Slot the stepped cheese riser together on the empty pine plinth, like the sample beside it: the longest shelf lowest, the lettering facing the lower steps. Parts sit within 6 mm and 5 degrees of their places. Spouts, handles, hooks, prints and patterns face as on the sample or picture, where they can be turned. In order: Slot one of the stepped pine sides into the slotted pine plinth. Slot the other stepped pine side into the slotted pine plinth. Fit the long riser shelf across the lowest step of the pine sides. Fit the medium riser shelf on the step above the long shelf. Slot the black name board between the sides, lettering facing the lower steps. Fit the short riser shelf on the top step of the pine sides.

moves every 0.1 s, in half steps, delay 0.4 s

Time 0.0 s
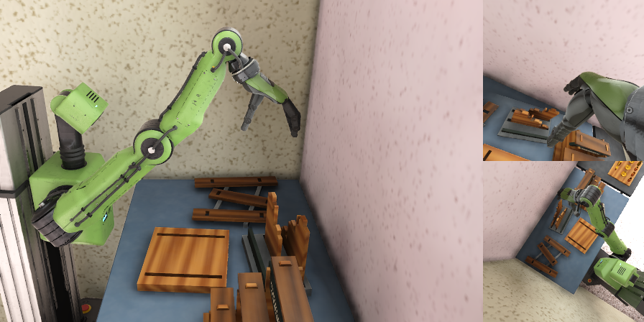C527 R519598493500600500600500495096t515488623i521606624m504606625r487607622e452608487

hold
R500496500e500496500
R500484500e500484500
R500466500e497466500
R500452500e487444501
R500442500e469422502
R500446500e477432501
R499452502e494450501
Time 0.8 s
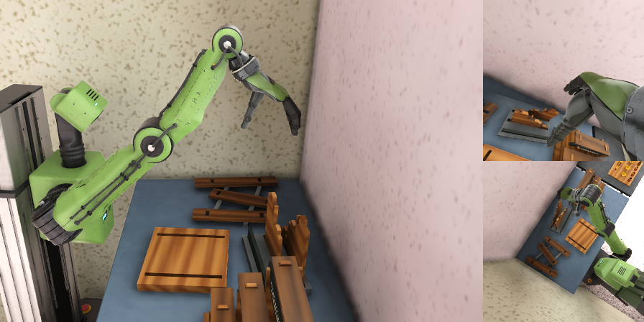C527 R519596493500600500600500495096t515488623i521606624m504606625r487607622e452607487

R504454501e500456500
R504452501e497452500
R499452502e500456500
R499462502e524480498
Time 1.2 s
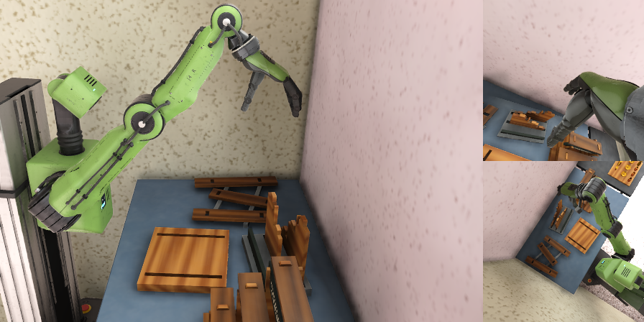C527 R519585493500600500600500494096t515488623i521606624m504606625r487607622e448593487

R503478500e534502498
Re518506499
R500502500
hold
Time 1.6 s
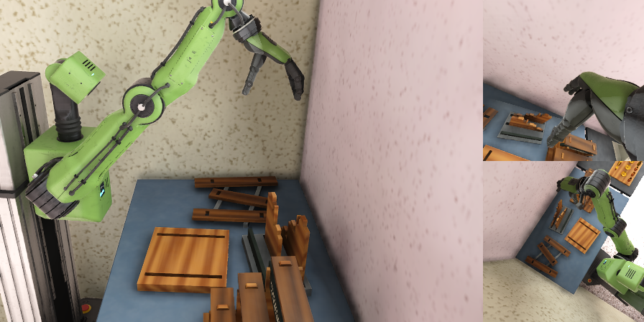C527 R519575493500600500600500494096t515488623i521606624m504606625r487607622e448583487

hold
R500500500
Rm500499500
Ri498500500m500488501r500494501
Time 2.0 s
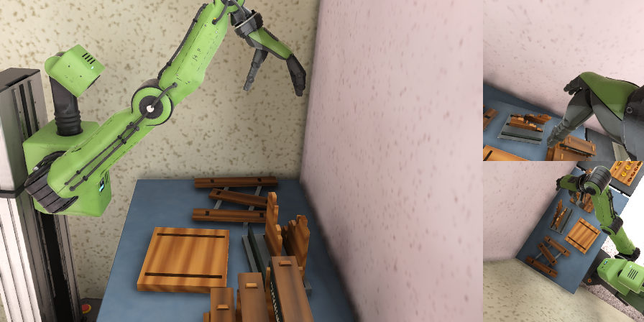C527 R520573493500600500600500495096t515488623i521606624m504606625r487607622e453583487

Ri496500500m500457488r500467498
Ri495500500m502443464r502439474
Rm502459455r502447453
Ri498500500m502482467r504473452
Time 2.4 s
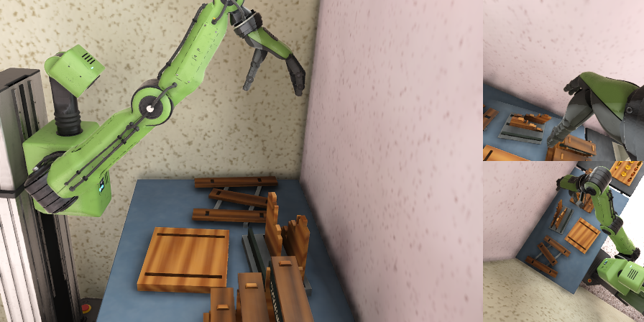C527 R519573493500600500600500495096t515488623i521606624m504605625r487606622e453583487

Rr501494475
Rm500498493
Rr500500495
B500500502
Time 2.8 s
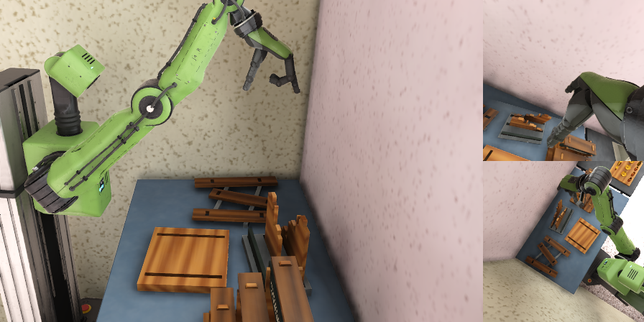C527 R519574493500600500600500495073t515488623i516604624m506546585r490542585e453583487

B500500510
B500500523
B500500536
R501500506 B500500547
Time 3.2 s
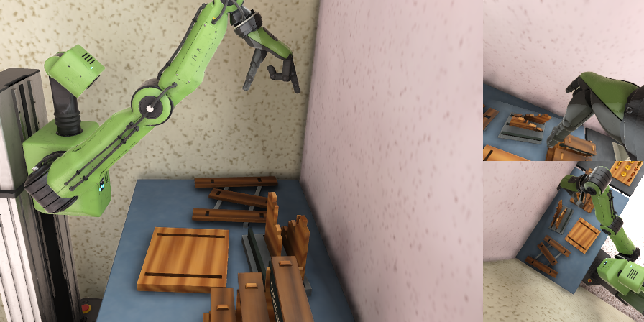C527 R519573493500600500600500495072t515488623i515606624m506543575r490540568e453583487

B500500557
B500500565
R500500503 B500500571
B500500575
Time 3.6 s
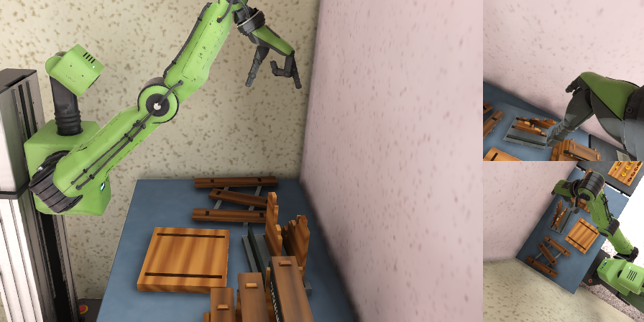C527 R522574504500600500600500502072t515488623i515606624m506543575r490540566e455583491

B500500578
B500500578
B500500576
B500500571
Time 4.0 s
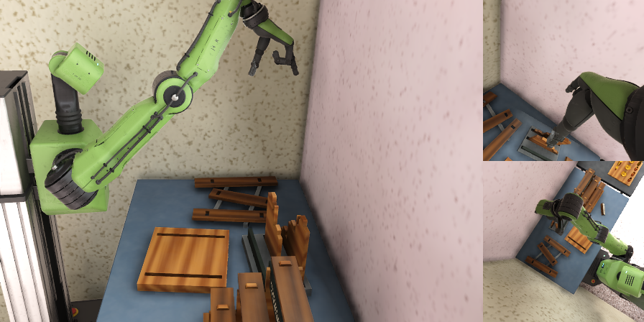C527 R523574534500600500598500522072t515488623i515606624m506543575r490540566e460583507

B500500565
B500500558
B500500548
B500500537
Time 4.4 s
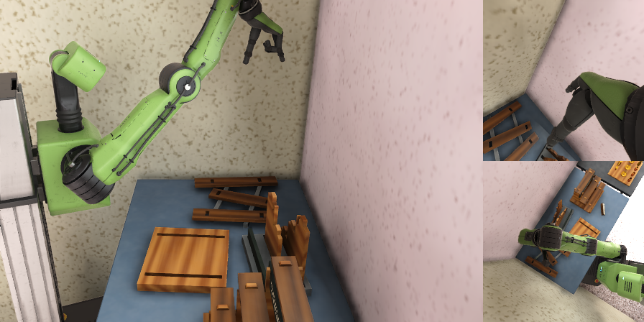C527 R517574568500600500590500544072t515488623i515606624m506543575r490540566e462583528

R500498497 B500500524
R501498496 B500500512
hold
R502500497
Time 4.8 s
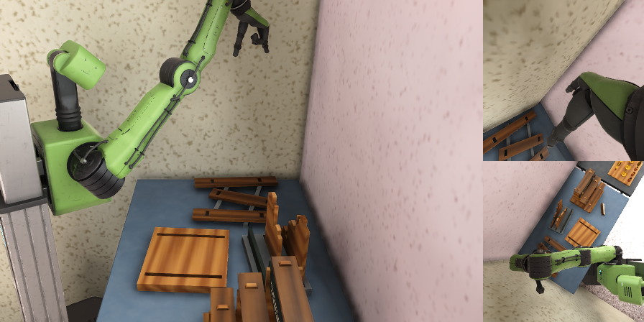C527 R509574591500600500582500558072t515488623i515606624m506543575r490540566e460583543

hold
hold
hold
R510496500505500496500
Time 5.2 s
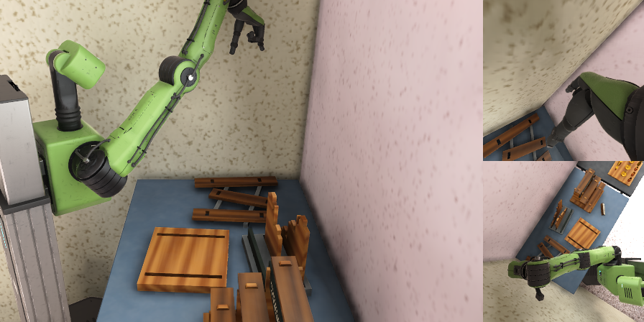C527 R506573595500600500580500560072t515488623i515606624m506543575r490540566e459583547

R524494501510500490500
R545492496517502483500
R560492489525504476500
R573496479533508469500
R580502469535512466500
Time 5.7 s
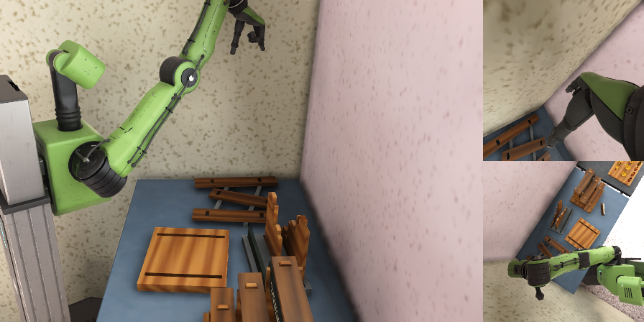C527 R507573594501600501580498560072t515488623i515606624m506543575r490540566e460584547

R579510454538518466500
R575516441539522464500
R569524429539524464500
R561528421537526463500
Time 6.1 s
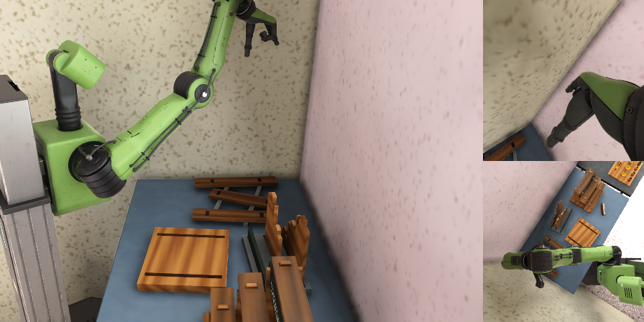C527 R520571593518597519579474555072t515488623i515606624m506543575r490540566e471597548

R550532415536526462500
R543536408536526462500
R537538403534526460500
R529538400532522459500
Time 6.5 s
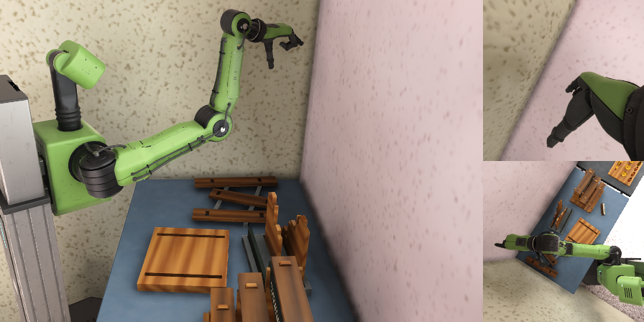C527 R537574582546580539575441531072t515488623i515606624m506543575r490540566e484621545

R521540401529518454500
R513542401522510449500
R510544413512498449500
R506542428498484452500
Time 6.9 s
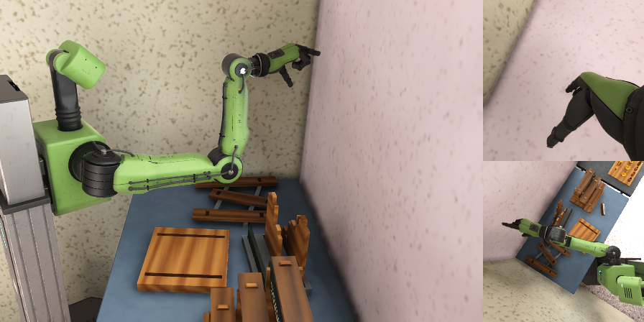C527 R548581563574551544557418499072t515488623i515606624m506543575r490540566e493649532

R501544444484474461500
R499544457471466471500
R498546469462462484500
R498548476458462494500
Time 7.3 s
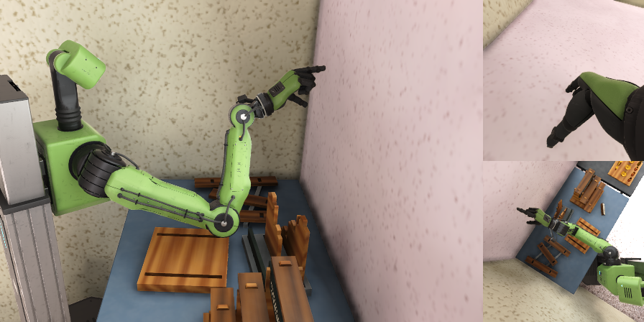C527 R552588543588514544525405481072t515488623i515606624m506543575r490540566e492672497

R495550479455462504500
R493548480453464510500
R490546480452468514500
R487546481453470517500
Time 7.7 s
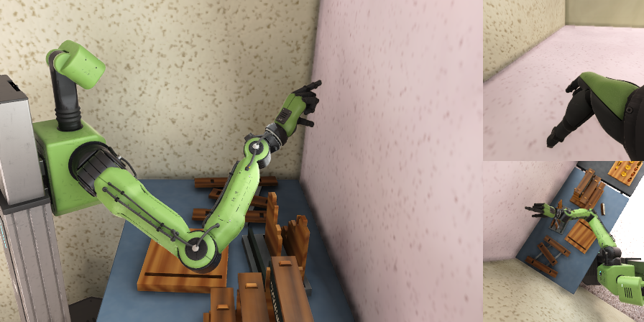C527 R552597533578506562505400503072t515488623i515606624m506543575r490540566e480664455

R484544481452472522500
R483542480452474524500
R478540479452474524500
R475542479454476526500
